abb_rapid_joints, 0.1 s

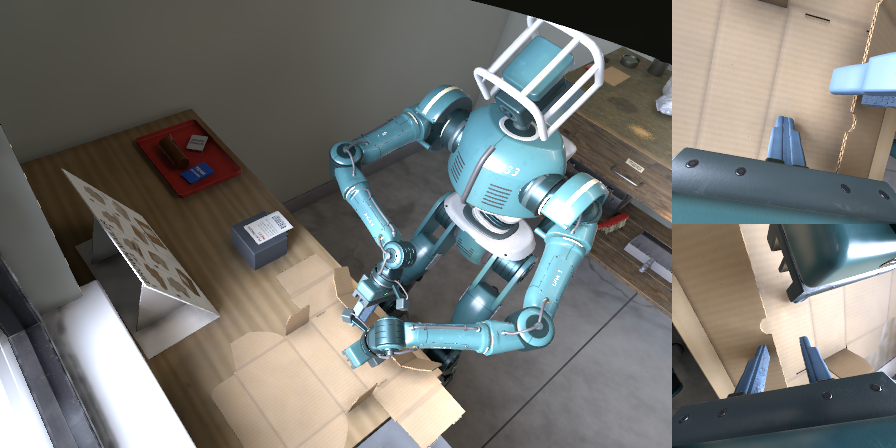R joints 81 8 -94 87 56 -80 -7, 513 38 904, 44 1 -90, 90 1 44, 40. L joints 68 23 -72 64 84 -76 -54, 571 93 868, 2 -35 -94, -100 -1 -2, 0. Torso joints 400. Base. Camera 1053 438 1957, -48 -47 -74, -77 62 11
T_ROB_R: MoveAbsJ [80.6,8.0,-94.2,87.0,55.5,-79.9,-7.0], vmax, fine, tool0;
T_ROB_R: g_MoveTo 40.3;
T_ROB_L: MoveAbsJ [67.9,23.5,-71.7,64.3,84.0,-76.2,-54.1], vmax, fine, tool0;
T_ROB_L: g_MoveTo 0.0;
Set_torso [399.8];
Set_base [0.0,0.0,0.0];

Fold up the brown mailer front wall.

T_ROB_R: MoveAbsJ [78.7,7.6,-95.9,84.8,53.7,-77.5,-7.1], vmax, fine, tool0;
T_ROB_R: g_MoveTo 42.0;
T_ROB_L: MoveAbsJ [67.6,22.8,-72.0,63.0,84.3,-76.6,-54.5], vmax, fine, tool0;
Set_torso [397.4];
Set_base [0.2,0.2,0.0];
